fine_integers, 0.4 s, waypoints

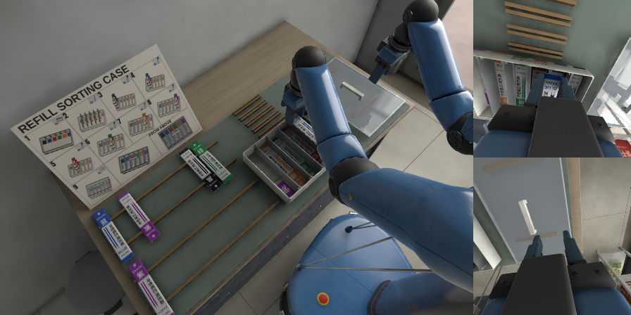R 376 -402 108, 10 -2 -99, -15 -99 0, 44. L 498 -120 80, 3 0 -100, -15 -99 -1, 33. Base. Camera 246 395 830, 35 -34 -87, -76 -65 -5
37592,-40207,10801,31207,-2413,1577,4398,49774,-11958,8033,-31274,2335,-527,3293,0,0,0

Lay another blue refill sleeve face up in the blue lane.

37587,-40183,10812,31226,-2444,1611,4398,49666,-13625,8058,-31338,2334,-605,0,-1,3,4
